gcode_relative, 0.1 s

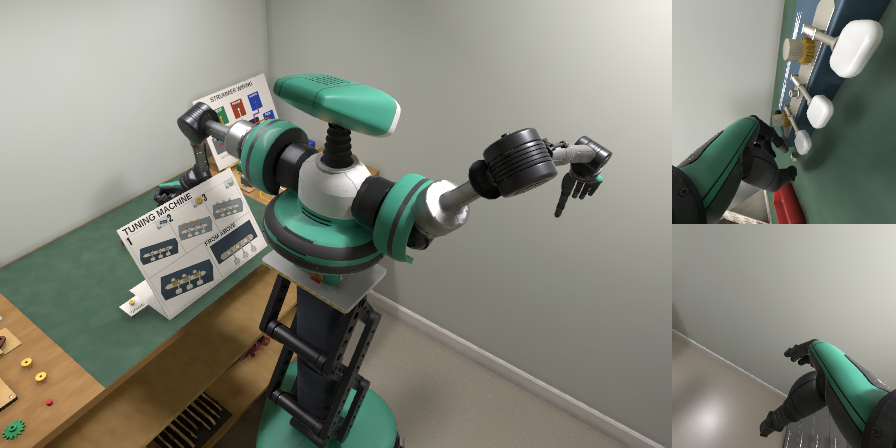R 391 -450 418, 0 0 -100, 100 0 0, 96, tips 15 -12 123, 21 106 124, 4 106 125, -13 107 122, -28 104 102. L -14 761 25, -70 -3 -71, 3 -100 1, 12, tips 15 -28 125, 16 -66 126, 6 -43 74, -10 -40 66, -21 -39 60. Base. Camera -755 -535 1092, 64 45 -62, 60 -80 5

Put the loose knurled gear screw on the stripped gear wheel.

T2 G91 G1 X0.2 Y-0.3 Z-3.4
